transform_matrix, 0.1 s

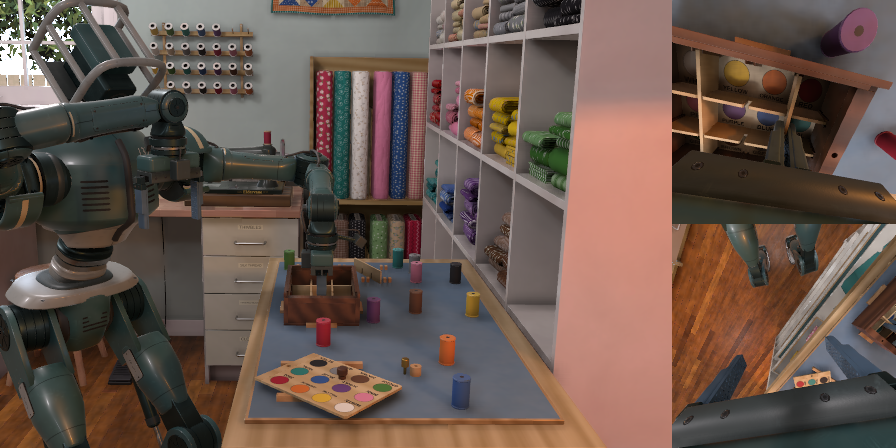R 350 -39 267, 0 0 -100, 0 100 0, 110. L 446 285 44, 0 -1 -100, 67 -74 1, 3. Base. Camera 1464 -849 560, -64 74 -22, 75 66 1
right matrix: -1.000 0.001 0.001 0.350 0.001 1.000 0.001 -0.039 -0.001 0.001 -1.000 0.267; gripper: 0.110
left matrix: 0.744 0.668 0.002 0.446 0.668 -0.744 -0.005 0.285 -0.002 0.006 -1.000 0.044; gripper: 0.003
base: 0.000 0.000 0.000

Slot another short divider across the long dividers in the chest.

right matrix: -1.000 0.001 0.001 0.351 0.001 1.000 0.001 -0.039 -0.001 0.001 -1.000 0.267
left matrix: 0.744 0.668 0.004 0.446 0.668 -0.744 -0.005 0.285 0.000 0.006 -1.000 0.039; gripper: 0.000
